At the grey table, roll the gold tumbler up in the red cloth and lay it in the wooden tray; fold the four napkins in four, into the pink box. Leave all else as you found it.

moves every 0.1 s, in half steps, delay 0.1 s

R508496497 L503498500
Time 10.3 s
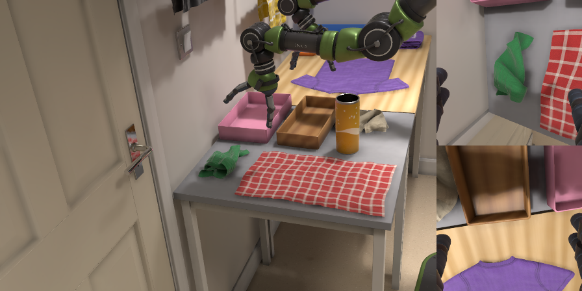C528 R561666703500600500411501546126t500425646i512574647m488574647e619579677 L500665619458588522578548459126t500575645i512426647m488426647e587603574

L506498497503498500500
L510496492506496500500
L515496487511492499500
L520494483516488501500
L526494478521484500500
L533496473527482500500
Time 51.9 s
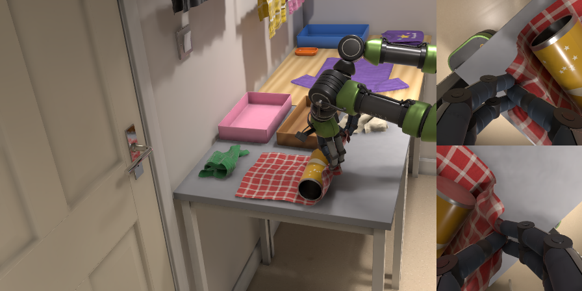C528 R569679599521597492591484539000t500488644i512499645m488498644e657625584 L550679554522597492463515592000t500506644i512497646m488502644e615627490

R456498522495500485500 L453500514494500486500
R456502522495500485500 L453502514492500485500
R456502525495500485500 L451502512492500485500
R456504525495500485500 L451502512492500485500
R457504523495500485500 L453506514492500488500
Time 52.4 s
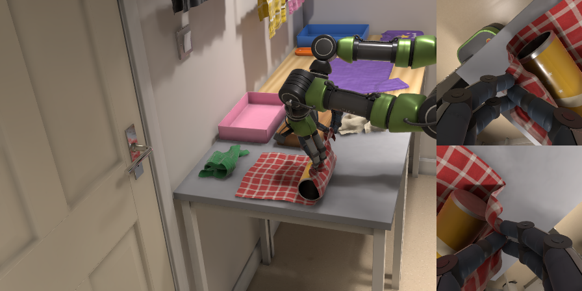C528 R559679603533594487588475540000t500488644i512499645m488498644e640618590 L540679558533594488466524591000t500506644i512497646m488502644e601622499

R457508523495500485500t500522488 L454510512492500488500
R459514522496500486500 L457516512492500488500
R461520522495500487500 L458520511494500489500
R468524517497500489500 L465524509495500490500
R478522515497500492500 L472524504497500492500
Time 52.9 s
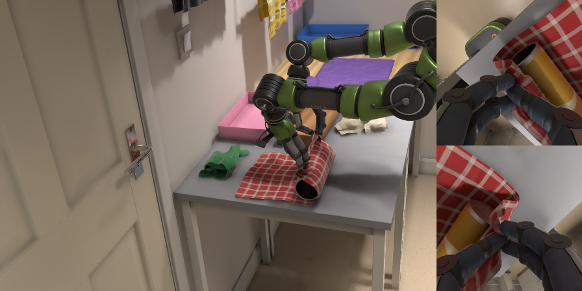C528 R549682607543589482585467542000t500488644i512499645m488498644e621605597 L530681562543589484469531590000t500506644i512497646m488502644e585613508

R488518511500500494500 L482520502497500494500
L487514499497500497500
Re458440516
hold
hold
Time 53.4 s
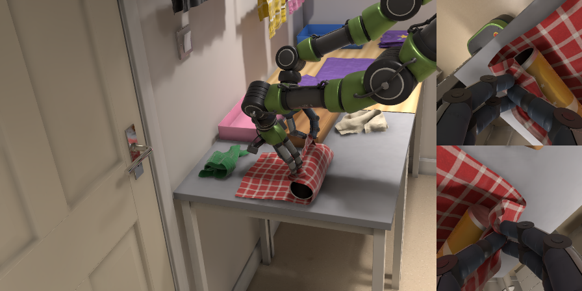C528 R545685608546587481583464542000t500488644i512499645m488498644e607588602 L527685563547587483471534589000t500506644i512497646m488502644e577605513

hold
hold
L500502494
R509498502
hold
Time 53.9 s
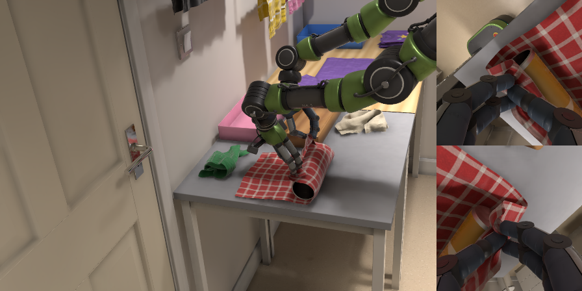C528 R545685608546587481584465542000t500488644i512499645m488498644e605585602 L527685563547587483470534589000t500506644i512497646m488502644e576605513

hold
hold
hold
hold
hold
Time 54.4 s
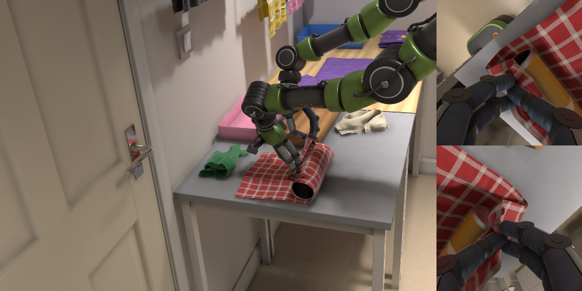C528 R545685608546587481584465542000t500488644i512499645m488498644e605586602 L527685563547587483470534589000t500506644i512497646m488502644e576604513

hold
R508498497 L504500498
R507498493e485480502 L504500501
R507498493e485480502
Re487484502
hold
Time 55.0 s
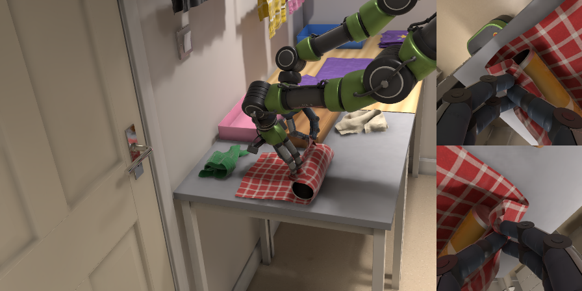C528 R545685608546587482584465542000t500488644i512499645m488498644e604583602 L527685564546587482470534589000t500506644i512497646m488502644e576604513

R507496498 L504498498
hold
hold
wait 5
Re493494505
Re489486503
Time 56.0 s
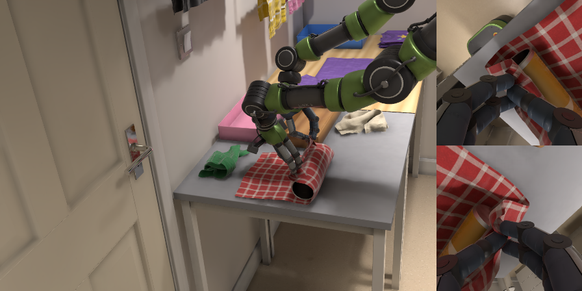C528 R545685608546587482584464542000t500488644i512499645m488498644e603583602 L527685564546587482470534589000t500506644i512496646m488502644e576604513

Re487482505
Re490488505
Re492492503
Re494496503
Re496498502
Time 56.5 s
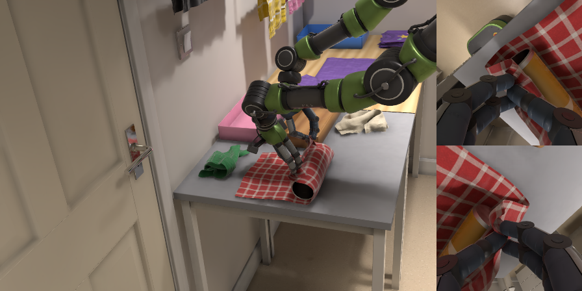C528 R545685608546587482584464542000t500488644i512499645m488498644e601579603 L527685564546587482470534589000t500506644i512496646m488502644e577605513

Re496500502
R506496500500500500500
Re503508500
hold
hold
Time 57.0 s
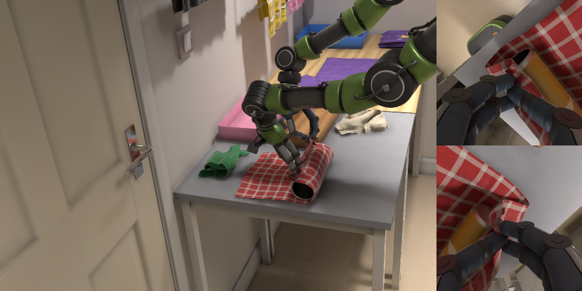C528 R545685608546587482583464542000t500488644i512499645m488498644e600578604 L527685564546587482470534589000t500506644i512496646m488502644e577606513

hold
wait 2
R504498498
R501500499501500501500
R497502500502500504500
R496500502e531552490
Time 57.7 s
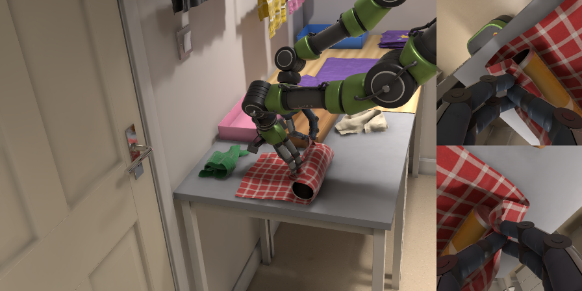C528 R545686608546587482584464542000t500488644i512499645m488498644e601579603 L527685564546587482470534589000t500506644i512496646m488502644e577607513

R499500501500500506500e540570488
R503498500502500507500e547576486
R508496500e546562485
R511492497503500506500e539550487
R510492498
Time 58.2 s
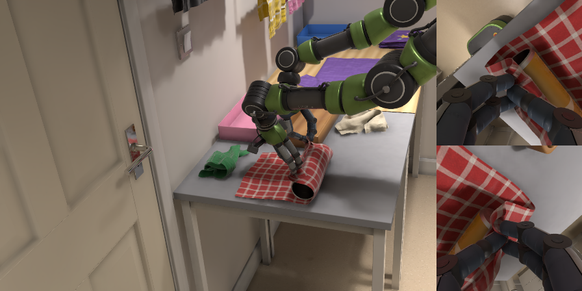C528 R543686608543589483585467541000t500488644i512499645m488498644e609594600 L527685564546587482470534589000t500506644i512496646m488502644e577607513

R508492497503500503500
R506494500
hold
hold
hold
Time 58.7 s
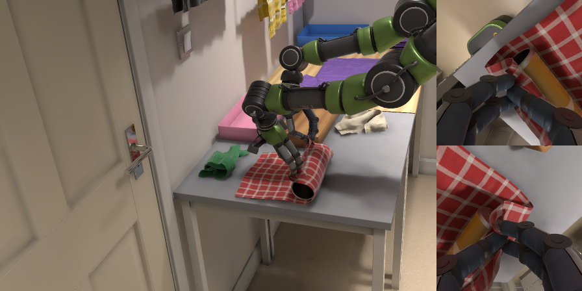C528 R544685608541590484586468541000t500488644i512499645m488498644e614599599 L527685564546587482470534589000t500506644i512496646m488502644e577607513

R503498500502500504500 L501498499500500503500
R500498500503500508500 L497498500502500507500
R494498500505500513500 L493498502505500515500
R492496500506500517500 L490498502507500520500
R490498502507500520500 L489500503507500522500
R490500502507500520500 L489500503508500524500
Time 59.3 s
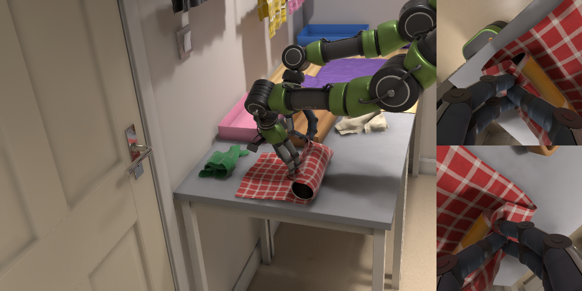C528 R543685608535593486588473540000t500488644i512499645m488498644e618604597 L525685564540590484468530590000t500506644i512496646m488502644e580610511

R487504505507500520500 L486502504508500524500
R489508506507500520500 L486504504508500524500
R489512506508500521500 L485510505510500522500
R489516506509500519500 L486514506510500522500
R492520503509500519500 L489520503510500522500
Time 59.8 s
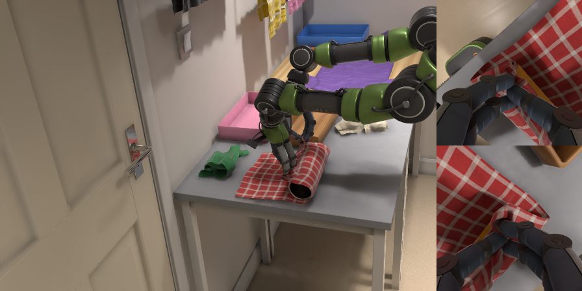C528 R539687609520597491591485539000t500488644i512499645m488498644e624609595 L522686566524597490464518591000t500506644i512496646m488502644e586615508

R493522502508500518500 L490524502508500521500
R496524502506500517500 L493528502507500520500
R499522501505500513500 L496526502506500517500
R500520503505500510500 L499524499505500513500
R501516501 L500520500503500508500
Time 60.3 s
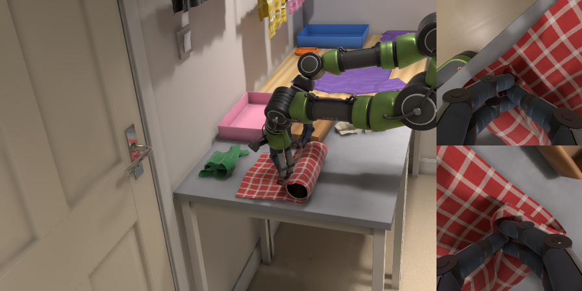C528 R537692610508600496592494538000t500488643i512499644m488498644e629613594 L519692567509600496462507592000t500506644i512497646m488502644e591618505

R503510500502500504500
hold
L503502497
hold
hold
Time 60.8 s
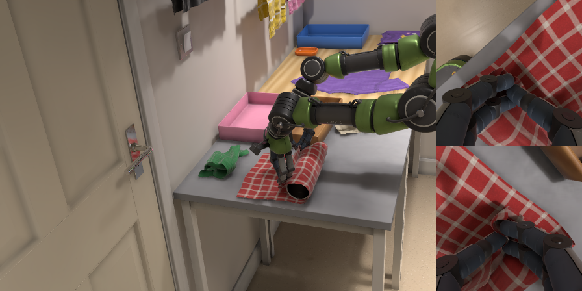C528 R537694610505600497592497538000t500488643i512499645m488498644e630614593 L518694567505600497462504592000t500506644i512496646m488502644e592619504

hold
R500500500t500519490i500488493m500489493 L501500499t500481489i500516491m500511494
Rt500508496i500502498m500503498 L500500500t500494496i500503497m500497499
R496498502t500494501i500515501m500515501 L497500500t500511501i500487500m500481502
R496498502t500488502i500521502m500522502 L496500502t500517502i500485500
R494496503t500485503i500522502m500523503 L493498502t500518502i500482501m500480502
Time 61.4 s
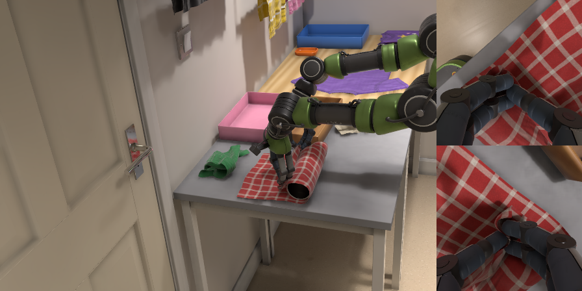C528 R536695610505600497592496538000t500489643i512503644m488503644e629613593 L518695567505600497462505592000t500506643i512495645m488498644e592618505

R496498502t500491502i500513502m500513502 L494496503t500510501i500489501m500484501
R493498502t500497501 L494496503m500487501
R493498502i500501500 L494498503m500490500
Rt500501500 L496498502m500494501
R497498500 L497500500m500498501
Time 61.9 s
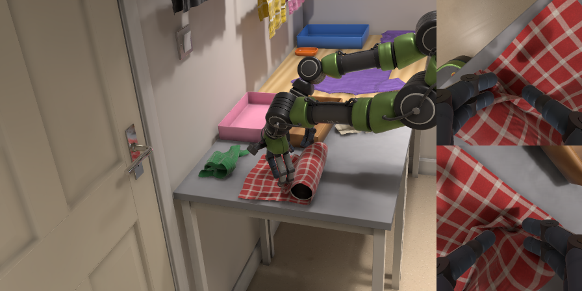C528 R535695611505600498592496538029t500476646i512522647m488523647e627612594 L516695568505600497462504592028t500523645i512479647m488475646e590617506

R500498500m500499500 Lm500503500
Lm500505500
hold
Lm500503500
hold
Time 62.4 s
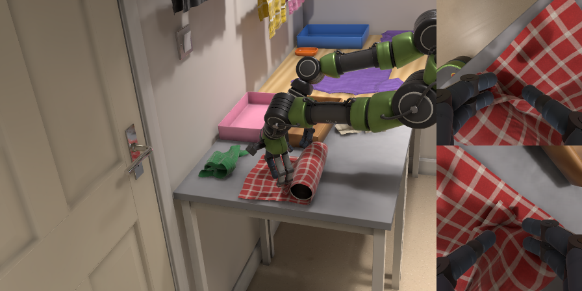C528 R534694611505600498592497538028t500477646i512522646m488522647e626611594 L516695568505600497462504592028t500523645i512478647m488477647e590617506

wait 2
R500494506 L494492497
R498488511 L487488496
R495478520 L476478494
R494470524 L471472493
R498462526 L475464488
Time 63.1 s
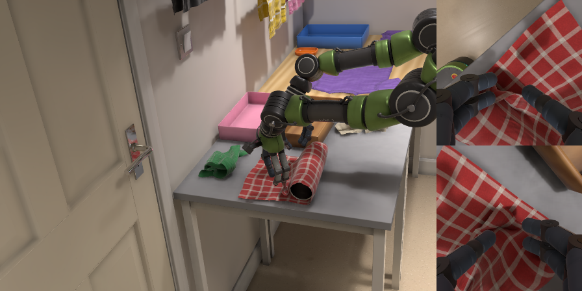C528 R533692614505600498592497538028t500477646i512522646m488522647e626610595 L513692567505600497462504592027t500523645i512478647m488478647e588616506

R504458520 L484460485501500501500
R511456515 L491454483
R512456514 L498452482
R512454511 L503452481
R512456508 L508454483
